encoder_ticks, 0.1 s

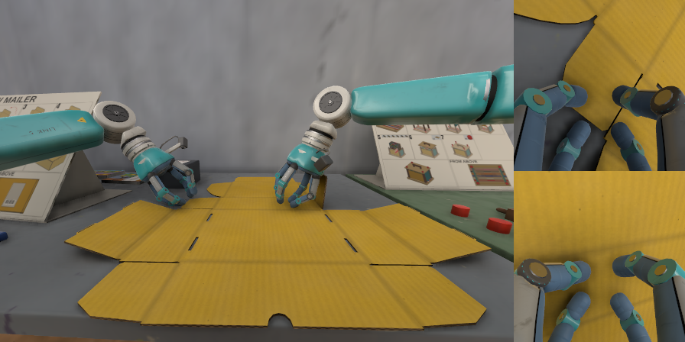R joints 80 39 -66 80 97 -71 9, 542 -71 20, 1 41 -91, 71 63 29, 28, tips 0 -19 122, 23 0 123, 0 22 123, -20 0 122. L joints 57 43 -33 79 -86 83 -56, 548 166 23, -1 -64 -77, -2 -77 64, 30, tips 0 23 123, 22 0 123, 0 -20 122, -23 0 123. Torso joints 319. Base. Head 0 12. Camera 170 0 162, 98 0 -21, 0 -100 0
2960,2497,1291,2958,3147,1245,2152,28,0,-19,122,23,0,123,0,22,123,-20,0,122,2694,2534,1669,2951,1073,2987,1415,30,0,23,123,22,0,123,0,-20,122,-23,0,123,319,0,0,2048,2047,2183

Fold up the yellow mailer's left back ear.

2950,2490,1287,2951,3142,1256,2149,40,0,-31,126,23,0,123,0,22,123,-29,0,125,2698,2527,1665,2946,1070,2986,1416,35,0,23,124,22,0,123,0,-26,124,-24,0,124,318,0,0,2048,2047,2184
